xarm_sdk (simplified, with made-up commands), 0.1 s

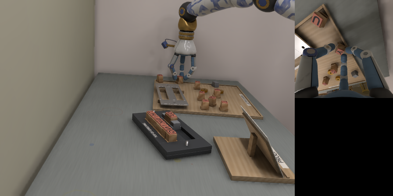R 531 -415 37, 0 1 -100, -87 -50 0, 25, tips 0 -34 147, 12 7 146, -12 7 147. Base. Camera 694 803 347, -2 -95 -32, -100 0 6
arm.set_servo_cartesian([531.1, -414.9, 36.6, -179.9, 0.6, -60.1])
arm.set_gripper_position(150)
arm.move_thumb(0.0, -34.1, 146.6)
arm.move_index(12.1, 6.8, 146.4)
arm.move_middle(-11.7, 7.0, 146.7)
base.move(0.0, 0.0, 0.0)

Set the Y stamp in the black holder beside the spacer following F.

arm.set_servo_cartesian([531.2, -414.9, 34.4, -179.9, 0.5, -60.1])
arm.set_gripper_position(149)
arm.move_thumb(0.0, -34.9, 146.0)
arm.move_index(12.8, 6.6, 146.3)
arm.move_middle(-11.5, 6.5, 146.3)
base.move(-0.2, 0.0, 0.0)
